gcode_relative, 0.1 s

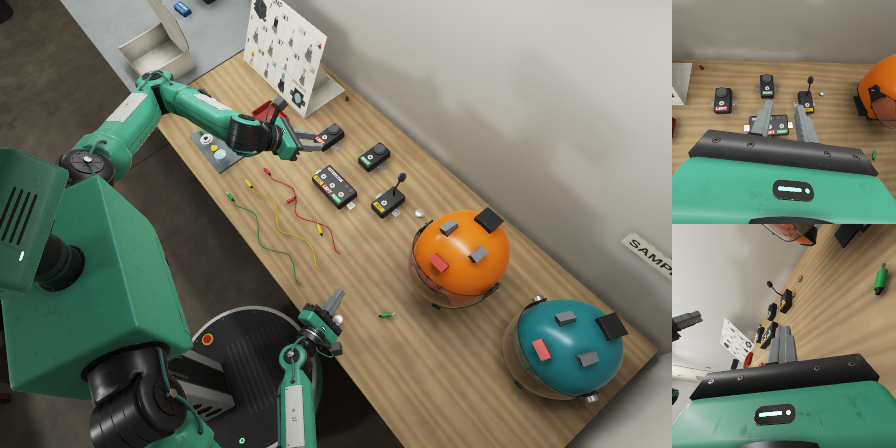R 456 -90 101, 82 55 -16, 24 -59 -77, 0. L 575 248 300, 76 0 -65, 0 -100 0, 33. Base. Camera 412 -460 1205, 10 45 -89, 89 -44 -12

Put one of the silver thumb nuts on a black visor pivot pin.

T1 G91 G1 X-6.1 Y-1.9 Z-4.6 A-4.2 B-1.4 C-1.2 S0.0
T2 G91 G1 X0.1 Y0.3 Z-0.1
